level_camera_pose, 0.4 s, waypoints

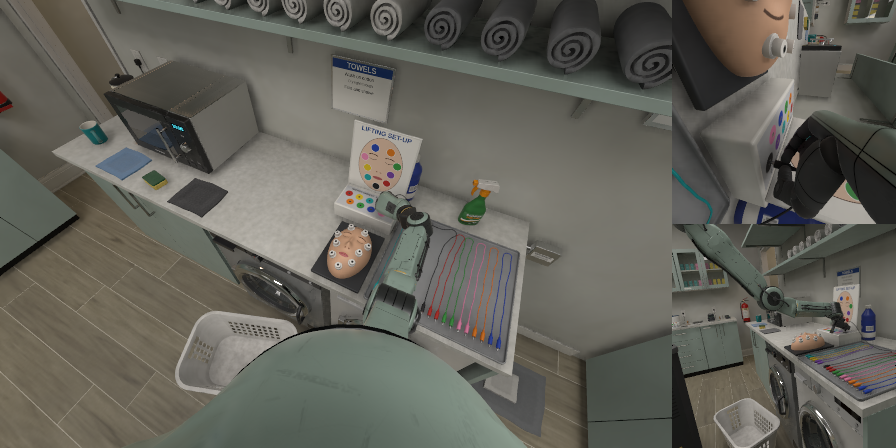R 221 811 721, 36 57 74, -89 -4 46, 0, tips 20 43 129, 25 66 132, 8 54 76, -14 52 67. Base. Camera 909, 0 79 61, 100 0 0
R555703430536557574411496546000t500500500i500500500m500500500r500500500 B500500500

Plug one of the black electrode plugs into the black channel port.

R555704429535558574411496546000t505520488i505478484m500500501r500499501
